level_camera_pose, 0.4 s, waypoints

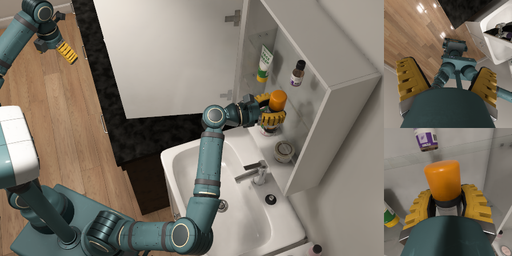R 237 887 681, 98 0 20, 20 0 -98, 45. L -473 896 919, 0 100 0, 90 0 -43, 87. Camera 2330, -2 82 57, 100 2 0
R559722420598500520520500402045 L382724480500600500590500457087

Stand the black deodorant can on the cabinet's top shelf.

R550713415597500523523500403035
